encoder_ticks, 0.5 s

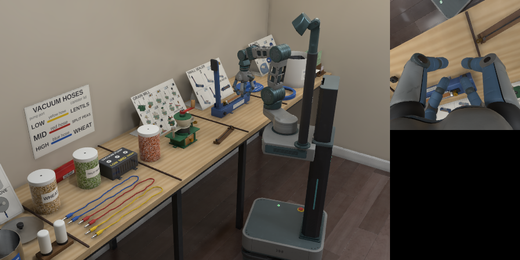R joints 50 -20 -14 126 1 68 -35, 380 -257 220, 0 0 -100, 100 6 0, 43, tips 0 -31 158, 31 0 158, 0 30 157, -30 0 157. Torso joints 579. Base. Camera -208 2337 1280, 30 -84 -45, -94 -33 -1
2622,1821,1885,3480,2054,2826,1654,43,0,-31,158,31,0,158,0,30,157,-30,0,157,579,0,0,2048

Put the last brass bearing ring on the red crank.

2453,1771,1819,3546,2050,2831,1789,43,0,-31,157,31,0,158,0,31,157,-31,0,157,579,0,0,2048
